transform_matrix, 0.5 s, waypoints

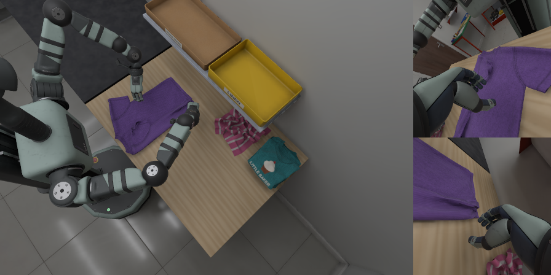R 607 5 889, 4 1 -100, 45 89 3, 35, tips 12 16 104, 18 63 105, 3 64 105, -11 64 102. L 394 184 916, -1 -3 -100, 34 94 -3, 36, tips 12 -15 104, 18 -64 105, 3 -63 105, -11 -64 102. Base. Camera 434 -453 1963, 17 28 -95, 92 -38 6
right matrix: -0.893 0.448 0.036 0.607 0.449 0.894 0.011 0.005 -0.027 0.026 -0.999 0.889; gripper: 0.035; thumb: 0.012 0.016 0.104; index: 0.018 0.063 0.105; middle: 0.003 0.064 0.105; ring: -0.011 0.064 0.102
left matrix: -0.939 0.344 -0.012 0.394 0.344 0.938 -0.032 0.184 0.001 -0.034 -0.999 0.916; gripper: 0.036; thumb: 0.012 -0.015 0.104; index: 0.018 -0.064 0.105; middle: 0.003 -0.063 0.105; ring: -0.011 -0.064 0.102
base: 0.000 0.000 0.000

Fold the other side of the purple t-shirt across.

right matrix: -0.893 0.448 0.036 0.607 0.448 0.894 0.011 0.006 -0.028 0.026 -0.999 0.889; gripper: 0.036; thumb: 0.012 0.015 0.104; middle: 0.003 0.063 0.105
left matrix: -0.939 0.344 -0.013 0.395 0.344 0.938 -0.032 0.184 0.001 -0.035 -0.999 0.915; index: 0.018 -0.063 0.105
base: 0.002 -0.023 0.086
